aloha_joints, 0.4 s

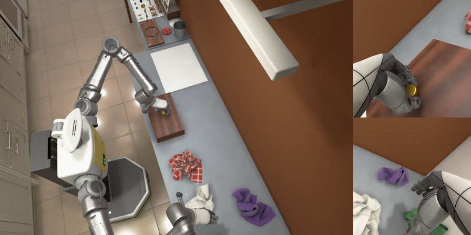R joints 47 93 -25 101 -102 78 -141, 576 -458 1116, 0 0 -100, 97 -26 0, 104, tips 9 -10 133, 25 112 135, 7 113 135, -11 113 131. L joints 101 78 -108 127 -123 48 -103, 520 234 944, -1 0 -100, -99 16 1, 21, tips 15 -31 134, 26 -67 135, 7 -68 135, -11 -46 60. Torso joints 691. Base. Camera 477 -547 2366, 8 45 -89, 97 -23 -3
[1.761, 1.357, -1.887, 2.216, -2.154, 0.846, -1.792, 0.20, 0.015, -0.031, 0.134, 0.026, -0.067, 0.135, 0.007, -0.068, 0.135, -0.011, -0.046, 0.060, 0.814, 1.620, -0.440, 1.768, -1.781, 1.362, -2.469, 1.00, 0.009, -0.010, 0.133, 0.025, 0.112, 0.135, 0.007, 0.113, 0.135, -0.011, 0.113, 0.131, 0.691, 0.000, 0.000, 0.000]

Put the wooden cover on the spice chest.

[1.758, 1.356, -1.885, 2.219, -2.161, 0.853, -1.780, 0.33, 0.014, -0.023, 0.134, 0.026, -0.077, 0.135, 0.007, -0.078, 0.135, -0.011, -0.045, 0.063, 0.815, 1.619, -0.440, 1.767, -1.782, 1.363, -2.470, 1.00, 0.009, -0.010, 0.133, 0.025, 0.112, 0.135, 0.007, 0.113, 0.135, -0.011, 0.113, 0.131, 0.691, 0.000, 0.000, 0.000]
